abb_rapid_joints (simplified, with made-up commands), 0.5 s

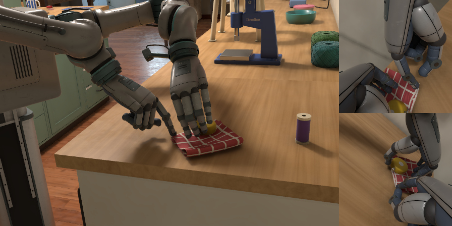R joints 124 11 62 99 78 51 -134, 505 128 10, -6 0 -100, 85 53 -5, 0, tips 33 78 95, 29 112 115, 5 29 74, -8 26 68, -19 28 65. L joints 111 66 74 108 -73 -60 6, 576 208 27, 19 17 -97, -66 75 0, 65, tips 15 -8 122, 21 -87 123, 4 -88 123, -13 -87 119, -28 -86 105. Torso joints 675. Camera 1128 -291 354, -72 58 -37, 64 76 -6
T_ROB_R: MoveAbsJ [123.5,11.1,62.4,98.7,78.1,51.5,-134.2], v10, fine, tool0;
T_ROB_R: g_MoveTo 0.0;
T_ROB_R: Set_thumb [33.1,77.7,94.9];
T_ROB_R: Set_index [28.9,112.4,114.6];
T_ROB_R: Set_middle [5.5,28.8,74.1];
T_ROB_R: Set_ring [-8.0,26.1,68.3];
T_ROB_R: Set_little [-19.2,28.1,65.1];
T_ROB_L: MoveAbsJ [111.0,66.2,73.5,107.7,-73.1,-60.2,5.6], v10, fine, tool0;
T_ROB_L: g_MoveTo 64.8;
T_ROB_L: Set_thumb [15.2,-7.6,122.1];
T_ROB_L: Set_index [21.4,-87.3,123.1];
T_ROB_L: Set_middle [3.7,-87.5,122.9];
T_ROB_L: Set_ring [-12.7,-87.0,119.2];
T_ROB_L: Set_little [-27.6,-85.6,105.4];
Set_torso [675.3];

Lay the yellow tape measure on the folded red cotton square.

T_ROB_R: MoveAbsJ [123.5,11.0,62.4,98.6,78.2,51.5,-134.3], v10, fine, tool0;
T_ROB_R: Set_thumb [33.5,78.1,95.2];
T_ROB_R: Set_index [28.9,108.5,115.6];
T_ROB_R: Set_middle [5.5,28.6,74.3];
T_ROB_R: Set_ring [-8.6,26.2,68.8];
T_ROB_R: Set_little [-18.4,28.3,65.2];
T_ROB_L: MoveAbsJ [110.5,65.7,73.5,104.7,-72.7,-62.0,20.0], v30, fine, tool0;
T_ROB_L: g_MoveTo 64.9;
T_ROB_L: Set_thumb [15.3,-7.8,122.1];
T_ROB_L: Set_index [21.4,-86.5,123.0];
T_ROB_L: Set_middle [3.7,-87.9,122.6];
T_ROB_L: Set_ring [-12.7,-87.8,118.9];
T_ROB_L: Set_little [-27.6,-88.6,104.4];
